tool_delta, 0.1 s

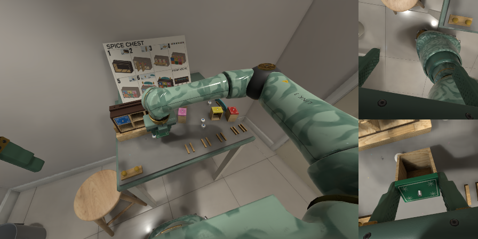R -78 421 314, -9 97 24, 94 0 33, 55. L -327 221 70, 0 100 0, 96 0 27, 110. Base. Head -16 48. Camera 1347, 0 74 67, 100 0 0

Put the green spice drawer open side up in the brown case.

R500473501501533500490 L500500500 B500500500 E501500
